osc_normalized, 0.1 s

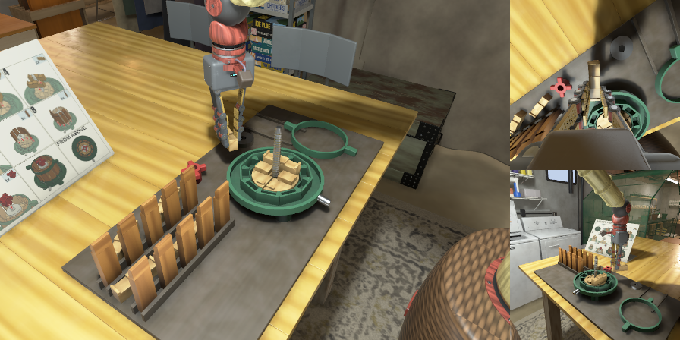R 671 54 108, 0 0 -100, -39 -92 0, 21. Camera 196 548 558, 49 -60 -63, -76 -64 2

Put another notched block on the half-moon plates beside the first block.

[-0.133, 0.077, 0.160, 0.000, 0.001, 0.115, 0.83]
